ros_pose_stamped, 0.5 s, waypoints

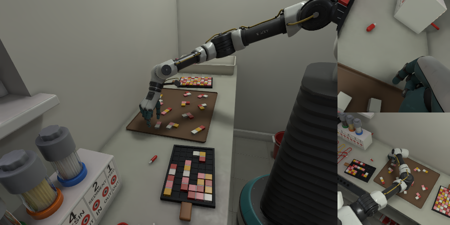R 384 -662 51, 2 0 -100, 99 13 2, 39, tips 15 10 124, 15 83 126, 6 44 75, -10 40 67, -21 39 60. Base. Camera 868 -162 526, -65 -54 -53, -61 79 -7
pose: {position: {x: 0.3845, y: -0.6624, z: 0.0510}, orientation: {x: 0.661, y: 0.750, z: 0.007, w: 0.008}}
gripper: {position: 0.0386}
thumb: {thumb_x: 0.0152, thumb_y: 0.0100, thumb_z: 0.1245}
index: {index_x: 0.0154, index_y: 0.0833, index_z: 0.1256}
middle: {middle_x: 0.0064, middle_y: 0.0439, middle_z: 0.0746}
ring: {ring_x: -0.0097, ring_y: 0.0404, ring_z: 0.0665}
little: {little_x: -0.0214, little_y: 0.0390, little_z: 0.0599}
base: {forward: 0.0000, left: 0.0000, turn_left: 0.000}

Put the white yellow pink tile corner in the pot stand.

pose: {position: {x: 0.3844, y: -0.6624, z: 0.0510}, orientation: {x: 0.661, y: 0.750, z: 0.007, w: 0.008}}
gripper: {position: 0.0388}
thumb: {thumb_x: 0.0154, thumb_y: 0.0097, thumb_z: 0.1244}
index: {index_x: 0.0154, index_y: 0.0835, index_z: 0.1256}
middle: {middle_x: 0.0064, middle_y: 0.0439, middle_z: 0.0747}
ring: {ring_x: -0.0097, ring_y: 0.0404, ring_z: 0.0666}
little: {little_x: -0.0212, little_y: 0.0390, little_z: 0.0600}
base: {forward: -0.0066, left: -0.0072, turn_left: -0.011}
